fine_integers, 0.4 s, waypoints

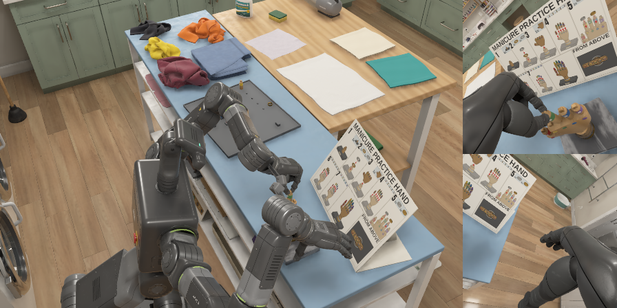R 412 -401 322, 0 0 -100, 100 0 0, 96, tips 15 -12 123, 21 106 124, 4 106 125, -13 107 122, -28 104 102. L 438 -109 236, 5 0 -100, -96 -28 -5, 0, tips 15 -37 124, 17 -53 126, 7 -45 63, -10 -43 56, -22 -42 51. Base. Camera 90 -1026 1296, 14 72 -68, 97 -23 -5
41175,-40056,32196,-22211,-22216,-64,9600,1496,-1204,12306,2111,10564,12424,395,10632,12533,-1254,10667,12163,-2814,10435,10223,43785,-10886,23645,-24853,18689,-557,0,1489,-3696,12402,1666,-5288,12551,663,-4466,6255,-1015,-4313,5559,-2192,-4177,5083,0,0,0

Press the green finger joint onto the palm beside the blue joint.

41177,-40089,32178,-22206,-22208,31,9600,1492,-1200,12307,2112,10562,12425,393,10631,12533,-1256,10666,12164,-2816,10434,10224,43785,-10886,22645,-24854,18690,-553,0,1588,-4627,12050,1829,-4275,12136,664,-4464,6240,-1028,-4342,5533,-2120,-4085,5157,-2,21,3
